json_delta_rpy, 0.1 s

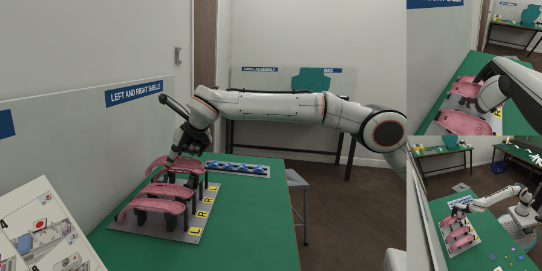R 867 94 150, 48 10 -87, 20 -98 0, 28, tips 21 32 177, 21 99 178, 9 64 89, -15 61 80, -31 59 72. Base. Camera 425 784 476, 41 -86 -29, -90 -43 1

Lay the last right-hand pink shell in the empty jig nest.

{"arm": {"position": {"x": 1.8, "y": 0.3, "z": -10.0}, "rotation": {"roll": 0.0, "pitch": 0.5, "yaw": 0.0}, "grip": 0.09}}
